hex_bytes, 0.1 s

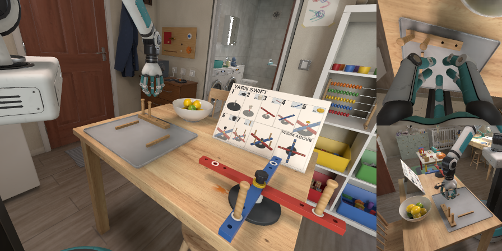R -170 239 934, 1 100 -1, 16 -1 -99, 33, tips 0 -24 146, 24 -7 146, 15 20 147, -14 20 146, -23 -8 147. Base. Camera 1175, 3 40 92, 100 -8 0

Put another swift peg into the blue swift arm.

7C573B843800800800C9E800800800800800800800800800800800800800800800800800800
